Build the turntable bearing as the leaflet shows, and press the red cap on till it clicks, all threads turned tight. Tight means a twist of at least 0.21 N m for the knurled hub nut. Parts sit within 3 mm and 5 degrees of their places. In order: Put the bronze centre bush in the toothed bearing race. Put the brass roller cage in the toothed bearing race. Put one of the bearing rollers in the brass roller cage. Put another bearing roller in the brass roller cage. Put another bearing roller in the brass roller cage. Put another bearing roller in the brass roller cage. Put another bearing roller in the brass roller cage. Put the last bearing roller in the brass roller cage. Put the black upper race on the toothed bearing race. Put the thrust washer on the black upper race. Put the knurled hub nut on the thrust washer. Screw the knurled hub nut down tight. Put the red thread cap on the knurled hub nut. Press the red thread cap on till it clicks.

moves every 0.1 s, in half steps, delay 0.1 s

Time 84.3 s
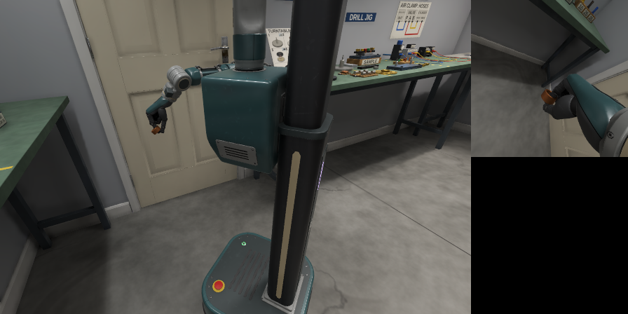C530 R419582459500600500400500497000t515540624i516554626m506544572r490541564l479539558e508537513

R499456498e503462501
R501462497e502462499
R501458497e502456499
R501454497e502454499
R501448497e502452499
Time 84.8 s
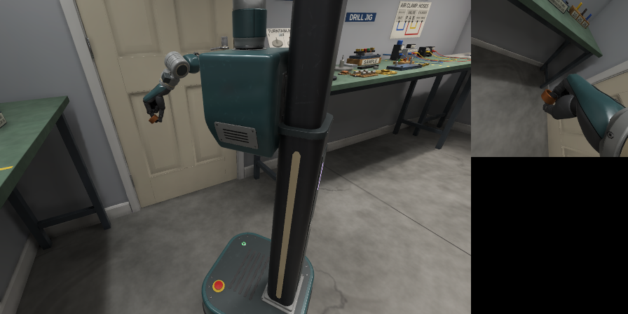C530 R419571459500600500400500497000t515540624i516554626m506544572r490541564l479539558e508526512

R501450497e502452499
R501450497e502452499
R499452498e503454501
R499458498e502458499
R501454497e502456499
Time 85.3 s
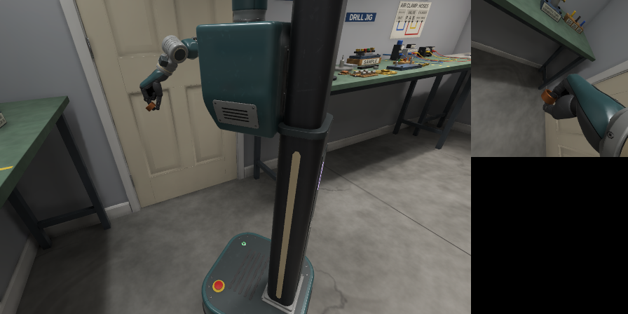C530 R419558459500600500400500497000t515540624i516554626m506544572r490541564l479539558e508514513

R501452497e502454499
R501450497e502452499
R501452497e502452499
R501450497e502452499
R501450497e502452499
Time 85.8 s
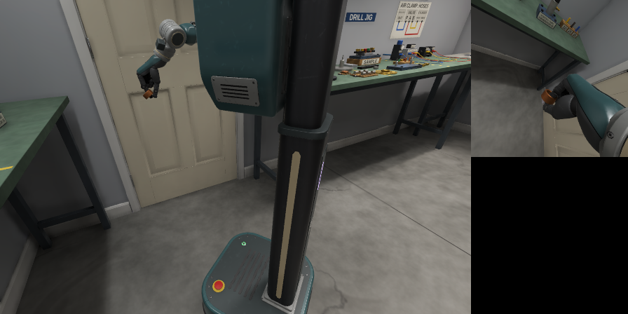C530 R419546459500600500400500497000t515540624i516554626m506544572r490541564l479539558e508502512

R501452497e502452499
R501452497e502452499
R501452497e502452499
R501456497e502454499
R501464497e502462499
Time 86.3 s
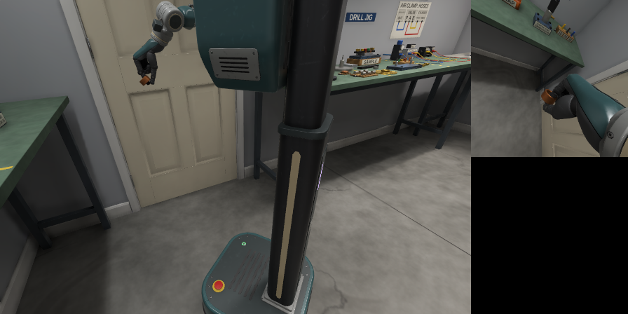C530 R419534459500600500400500497000t515540624i516554626m506544572r490541564l479539558e508489513

R501474497e502476499
R501486497e505486502
hold
hold
hold
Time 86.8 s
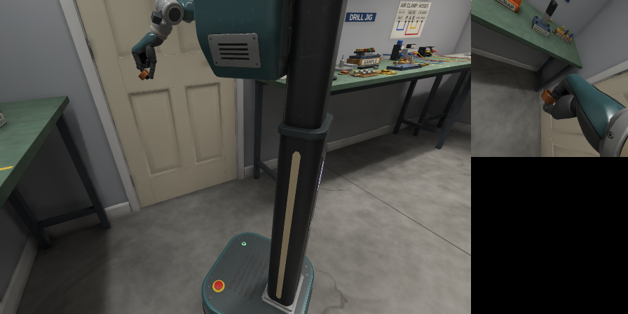C530 R419530459500600500400500497000t515540624i516554626m506544572r490541564l479539558e508484513

hold
hold
B499497499
B496492497
R501498497 B493486495
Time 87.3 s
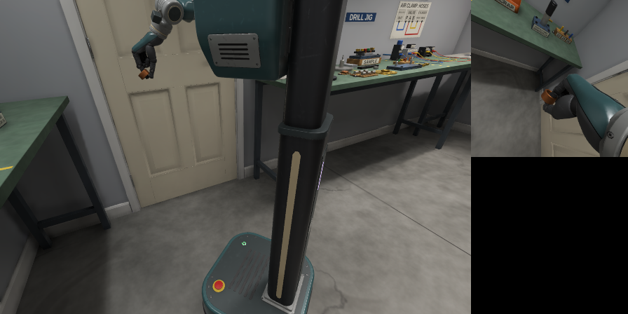C530 R419530460500600500400500497000t515540624i516554626m506544572r490541564l479539558e509483513

B490480492
B487474490
B484469488
B481464486
B479460484
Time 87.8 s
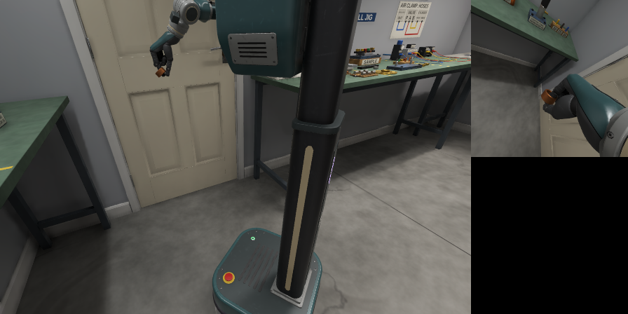C530 R433530471500600500400500500000t515540624i516554626m506544572r490541564l479539558e522483520

B478456483
B476453482
B474450481
B472447480
B471445479
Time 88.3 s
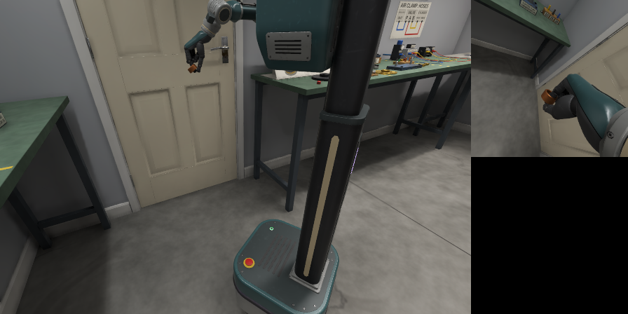C530 R461530491500600500400500506000t515540624i516554626m506544572r490541564l479539558e552483533

B471444478
B470444478
B470444478
B471444478
B472445478
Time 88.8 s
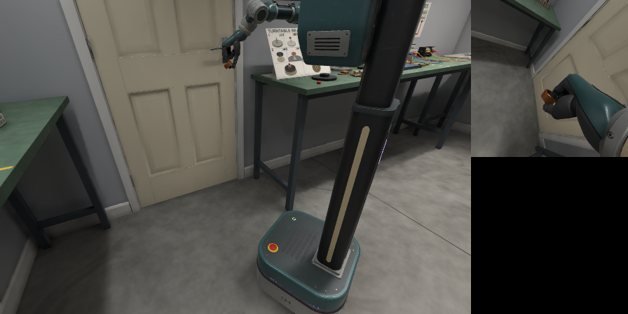C530 R496530512500600500401500514000t515540624i516554626m506544572r490541564l479539558e590483548

B473446479
B473449481
B475452482
B477456483
B479459484
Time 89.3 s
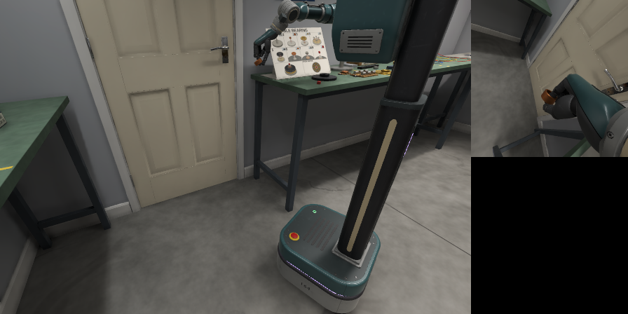C530 R530530530500600500402500521000t515540624i516554626m506544572r490541564l479539558e626483559

B481464486
B484468488
B487474490
B490479492
B492485494
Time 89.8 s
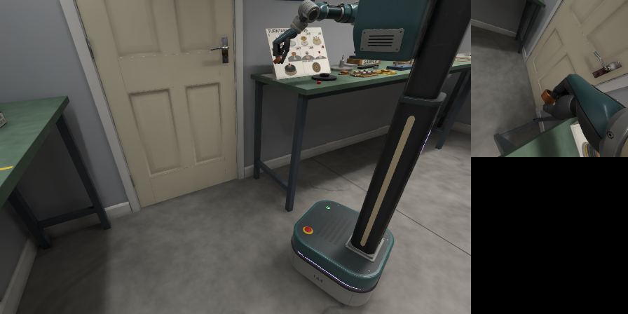C530 R552530540500600500403500525000t515540624i516554626m506544572r490541564l479539558e651483565

B495491496
B498496498
B500497499
B499493498
B498487496
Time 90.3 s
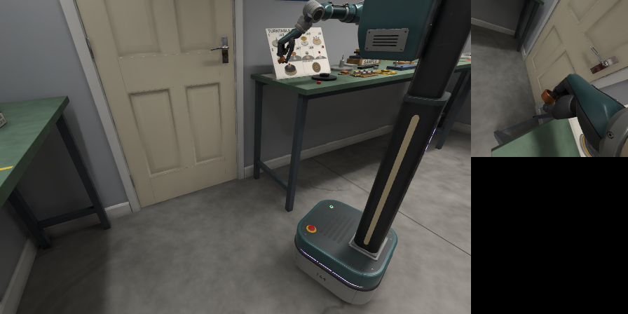C530 R557530542500600500404500526000t515540624i516554626m506544572r490541564l479539558e658483567

B497480493
B496475491
B495470490
B494466488
B494462487
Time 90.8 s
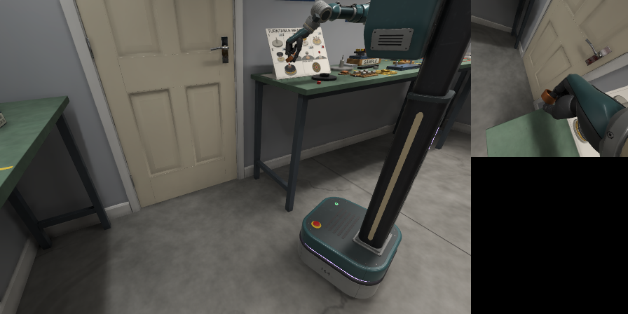C530 R569530551500600500404500529000t515540624i516554626m506544572r490541564l479539558e670483572

B493459485
B493455484
B492452483
B491449482
B491447482
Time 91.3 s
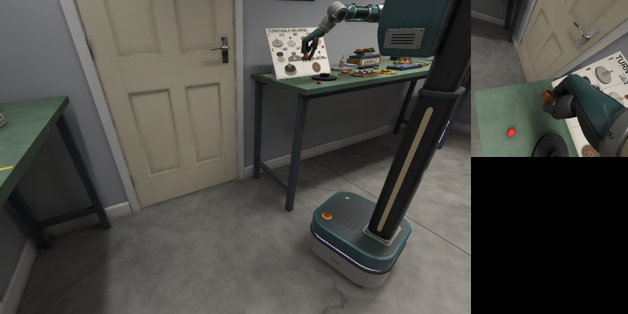C530 R594530567500600500406500534000t515540624i516554626m506544572r490541564l479539558e694483582

B490445481
B490443480
B490442479
B491442479
B490443480
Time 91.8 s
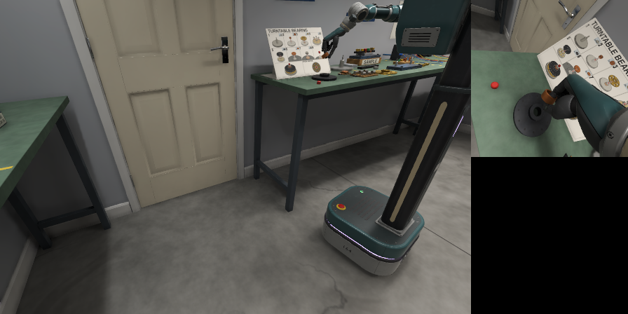C530 R627530586500600500409500541000t515540624i516554626m506544572r490541564l479539558e727483593

B490443480
B490444481
B491446481
B491448482
B492451483
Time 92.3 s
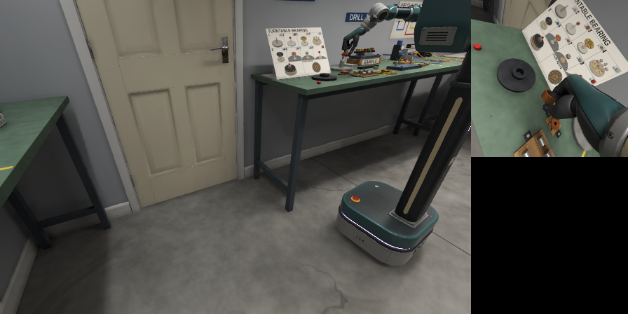C530 R661530602500600500412500547000t515540624i516554626m506544572r490541564l479539558e762483602

B493454484
B493458485
B493461486
B494465488
B495470489
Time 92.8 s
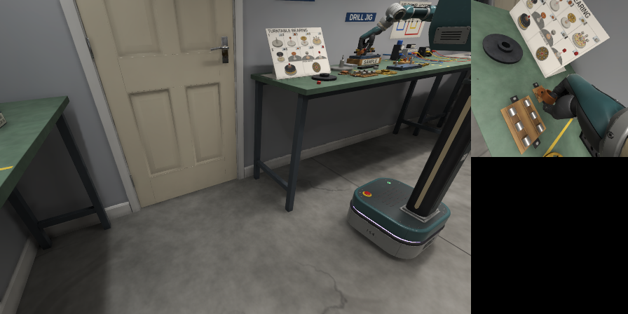C530 R688530612500600500415500552000t515540624i516554626m506544572r490541564l479539558e790483608

B496475491
B497480493
B498485495
B499490497
hold
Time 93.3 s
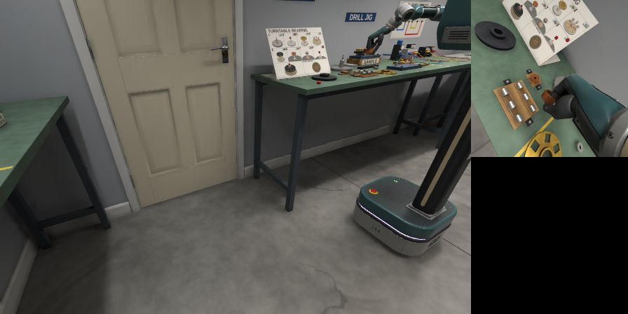C530 R702530617500600500416500554000t515540624i516554626m506544572r490541564l479539558e805483610

hold
hold
hold
hold
hold
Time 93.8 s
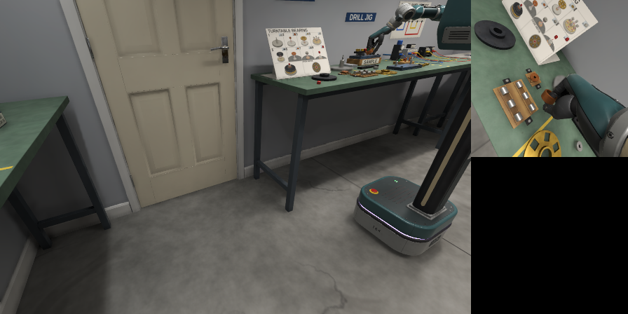C530 R702530617500600500416500554000t515540624i516554626m506544572r490541564l479539558e806483610

hold
hold
R500490504500494500500
R501482513500486500500
R500494523500476500500
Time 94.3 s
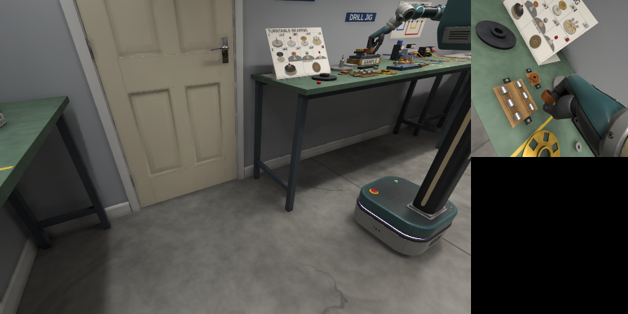C530 R703529618500600500415500552000t515540624i516554626m506544572r490541564l479539558e807483610

R499514532500468500500
R500532540500464500500
R499538543500462500500
R501540542500462500500
R500542540501460502500
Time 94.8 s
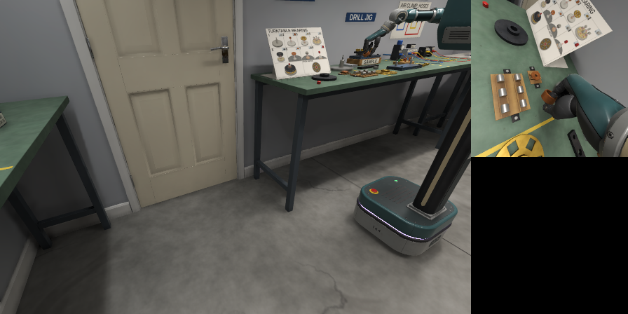C530 R703535628500600499403501525000t515540624i516554626m506544572r490541564l479539558e808485610

R500542540501460502500
R500542540503462501500
R499540537502464499500
R499538530502468499500
R500536522500478500500
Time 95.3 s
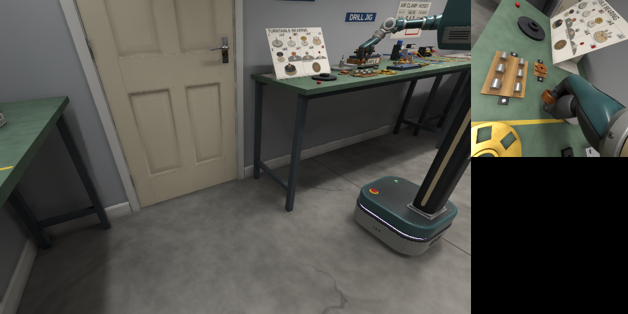C530 R703546639500600500400500493000t515540624i516554626m506544572r490541564l479539558e803492611

R500534511502488499500e486512503
R501522502
hold
hold
hold
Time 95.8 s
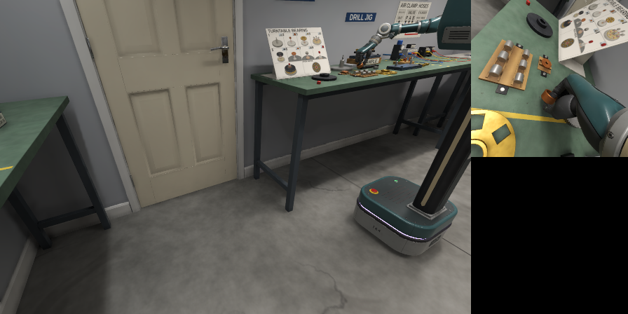C530 R703551642500600500401500485000t515540624i516554626m506544572r490541564l479539558e800495612

hold
hold
R499498496
hold
hold
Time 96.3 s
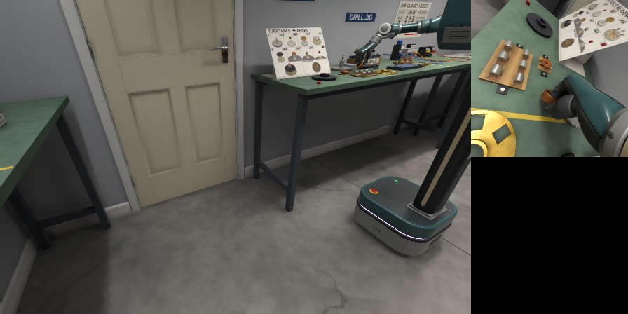C530 R703551641500600500401500485000t515540624i516554626m506544572r490541564l479539558e800495612

R499498496
hold
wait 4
R499502496
R499506496
R499510498
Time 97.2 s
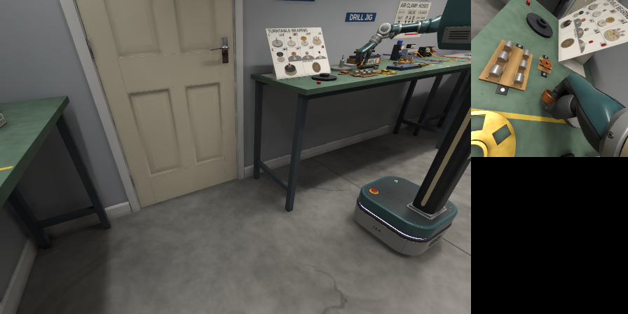C530 R703551641500600500401500485000t515540624i516554626m506544572r490541564l479539558e800495612

R499510498
R499510498
R499510496
R499510498
R499510496
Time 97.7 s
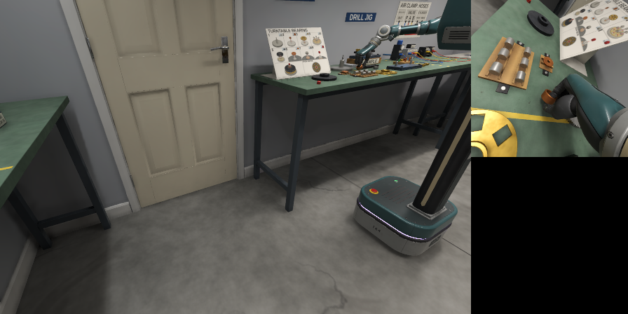C530 R703555641500600500401500485000t515540624i516554626m506544572r490541564l479539558e799496612

R499508496
hold
hold
hold
R502498499t500501500
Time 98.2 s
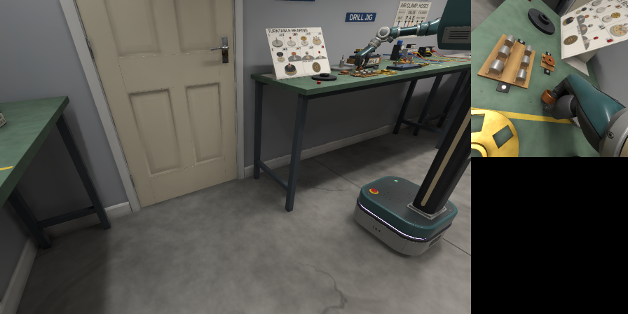C530 R703556641500600500401500485000t515540624i516554626m506544572r490541564l479539558e799497612

R504498499t499500500i500499500
R506498498t500499500i500501500
R506498498t500498500i500502500
R506498498t501498500i500503500
R506498498t500497500i499503500
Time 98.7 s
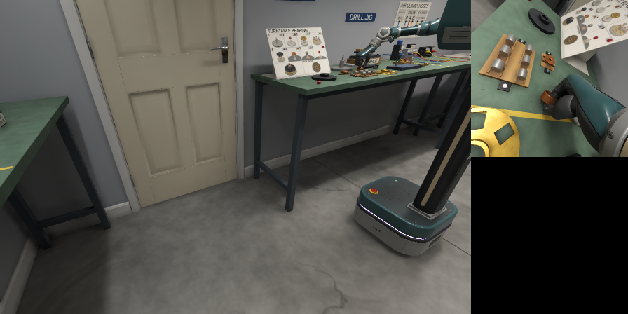C530 R704556641500600500401500485000t514538625i516555626m506544572r490541564l479539558e800497612

R506498498t501492500i499508500m500500501l500500501
R506500498t500488500i499512500r500500501
R506500498t500490500i499511500m500500501l500500501
R506498498m500500501r500499501
hold
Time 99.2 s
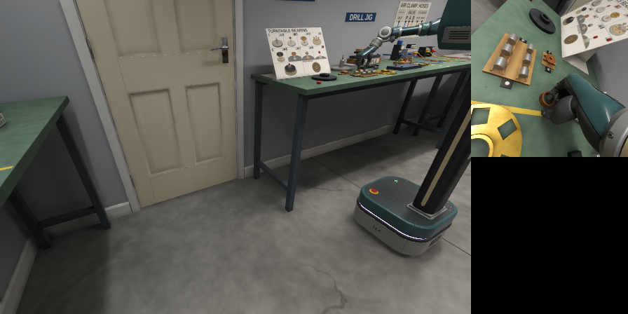C530 R706556642500600500401500485013t515527625i515566626m506544573r490541565l478539559e801497611

hold
R499500498
R499498498
R499488498
R499474496
R497464497
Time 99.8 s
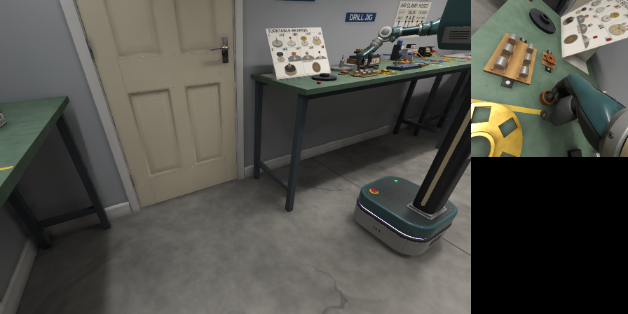C530 R706556642500600500401500485017t514525625i515569626m506544574r490540566l478539559e801497611

R497460497
R497462497
R497466497
R499480496
hold
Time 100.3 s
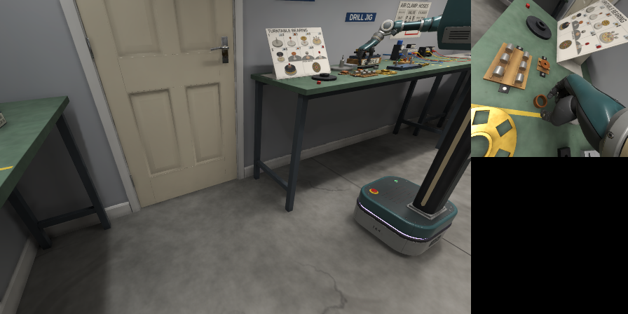C530 R706547642500600501401500485017t514525625i515569626m506544574r490540566l478539559e802493611

R499498498
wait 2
Rt500496501i500506501m500500505
Rt500485502i502517502m499502521
Rt500473500i504527500m498522542
Rt501470497i507525498m498554543
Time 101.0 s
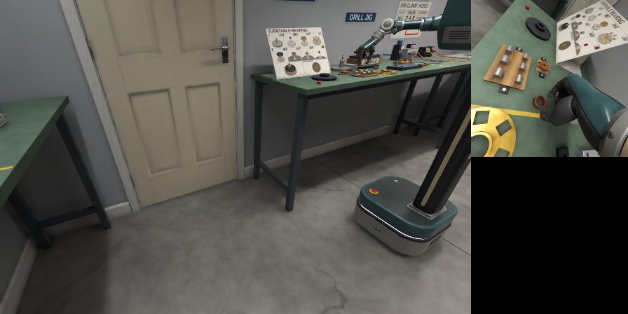C530 R706546642500600500401500485026t514519626i515577627m506543582r490540566l478539559e802493611

Rt501478497i506519497m501553527
Ri505510498m502539508
Rm502517500
hold
Rt500499500
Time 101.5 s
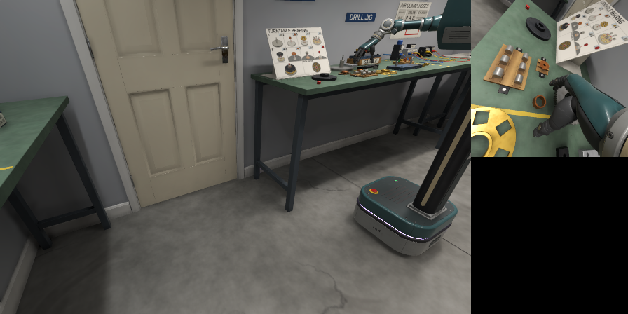C530 R706546642500600500401500485096t515488623i524606624m506604626r490540566l478539559e802493612

hold
hold
R496488495500502500500e497488503
R492476495498506501500
R486486492498512501500
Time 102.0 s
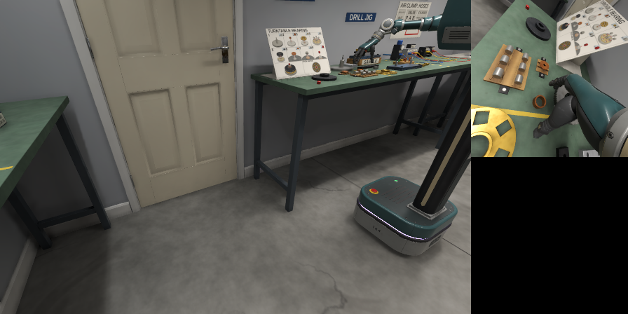C530 R705544641500600500401500486096t515487623i524605625m506606625r490540566l478539559e802491612

R481518490500518500500t500502501i500498501m500499500
R481538490500516500500t500508502i500493501m500493500
R489538493t500512501i500488501m500488500
R497524497t500512501i500489500m500488500
R499512496t500511500i500490500m500488500
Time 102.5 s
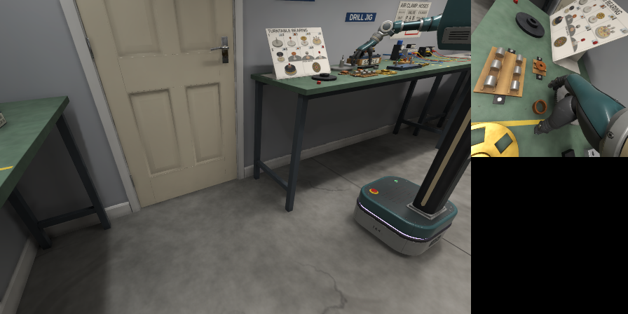C530 R702549640500600499400500496087t515495625i524597626m506599625r490540566l478539559e801493612

Rt499510500i500490500m500488500
Rt499500500i500501500m500499500
R499498498500502500500t500504500i500499500m500498500r500500499
Rt500502500i500497500m500497500r500500501
Rt500502500i500497500m500495500
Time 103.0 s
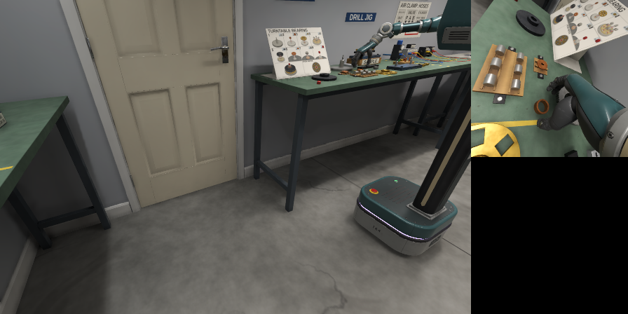C530 R702550640500600499400500497067t515506625i524588626m506588625r490540566l478539559e801494612

Rt500503500i500497500r500500501
Ri500498500
hold
Rm500498500r500500499
Rt500499500m500499500
Rt500501500m500499500
R499502498502500499500t500506499i500497499m500497499r500501499l500500499
R499506498t501512499i500494499m500495499r500500497l501500497
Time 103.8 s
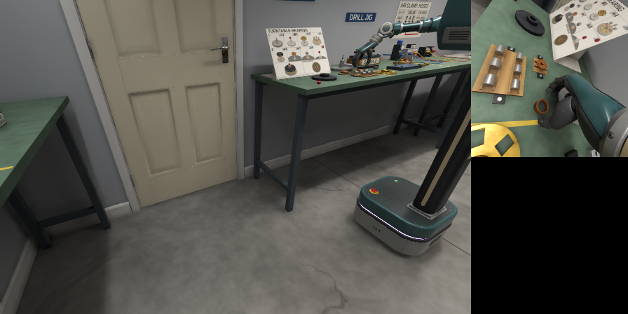C530 R702550640500600500400500497054t515512625i524582626m506581625r490540565l478539559e801494612

R499510496t500499500i500501500m500502500r500500501l500500501
R499512498i500503500
R499512498r500500502l500500502
R499512498m500501500
R499510496
